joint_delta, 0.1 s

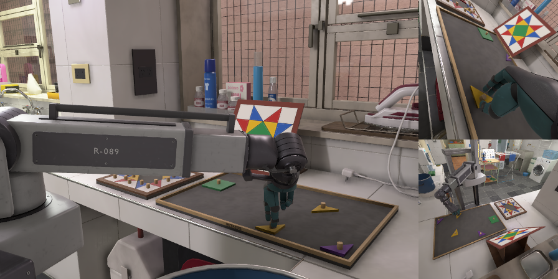R joints 55 84 90 37 -79 -86, 468 -405 905, 0 0 -100, 91 42 0, 21, tips 15 30 122, 24 66 123, 6 66 123, -8 32 78, -18 32 70. Torso joints 665. Base. Camera -388 -659 1307, 87 44 -21, 44 -90 -3

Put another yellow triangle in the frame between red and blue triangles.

R500492501501507495490t500505500i500497500m500495500r500500499l500500500
